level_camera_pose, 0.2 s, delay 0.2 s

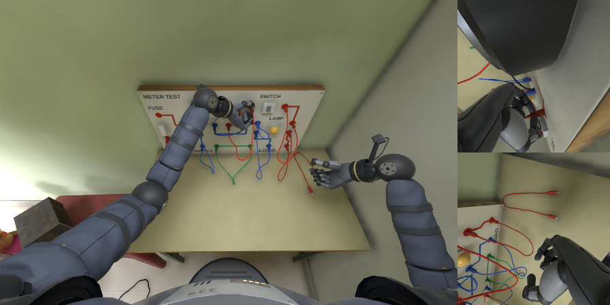R 282 502 333, -86 28 43, 34 94 6, 16, tips 17 25 106, 17 69 107, 6 43 74, -10 40 66, -22 39 60. L 97 401 520, 88 3 48, 1 -100 5, 1, tips 17 -35 106, 19 -56 108, 7 -45 63, -10 -43 56, -22 -42 51. Base. Head 0 52. Camera 694, 0 78 62, 100 0 0
R571626333414528543534594506016t500500500i500500500m500500500r500500500l500500500 L524600380588503548501400505001t500500500i500500500m500500500r500500500l500500500 B500500500 E500500

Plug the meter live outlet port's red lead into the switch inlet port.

R572629330417532545541590511017i501501500m500500499 L524600380588503548501400505000t501500500i500497498m499501506r500501503l501501502
